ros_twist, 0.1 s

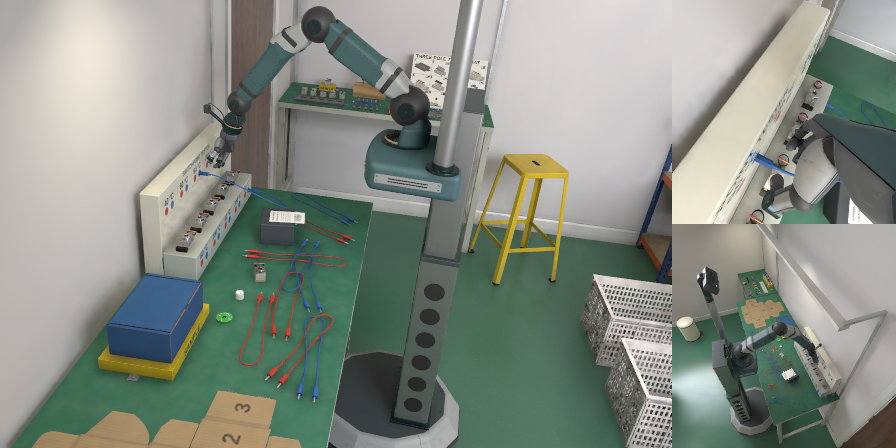R 666 -20 1017, 31 58 -76, 5 -80 -59, 26, tips 16 18 106, 16 75 108, 6 43 74. Base. Camera -49 1718 1824, 15 -87 -47, -97 -21 8

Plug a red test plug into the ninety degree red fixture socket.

twist: {linear: {x: -0.142, y: -0.008, z: 0.110}, angular: {x: -0.03, y: 0.23, z: -0.12}}
gripper: {position: 0.026}
thumb: {thumb_x: 0.000, thumb_y: 0.000, thumb_z: 0.000}
index: {index_x: 0.000, index_y: 0.000, index_z: 0.000}
middle: {middle_x: 0.000, middle_y: 0.000, middle_z: 0.000}
cmd_vel: {linear: {x: 0.000, y: 0.000}, angular: {z: 0.00}}
